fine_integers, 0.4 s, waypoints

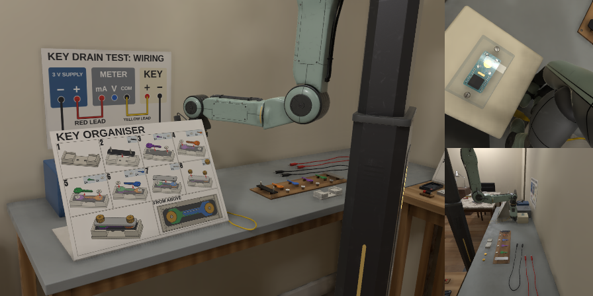R 453 9 836, 33 51 -80, -44 -66 -61, 12, tips 22 35 128, 23 78 130, 8 53 83, -13 50 73. Base. Camera -211 1064 1265, 43 -87 -23, -89 -45 3
45268,938,83582,-23984,7266,-2309,1160,2157,3500,12832,2324,7823,13027,824,5318,8252,-1327,5037,7325,0,0,0

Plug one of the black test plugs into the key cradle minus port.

42899,-1546,86814,-24428,6467,-1961,989,2168,3579,12845,2340,7624,13056,825,5276,8992,-1326,4880,7886,9,0,-2
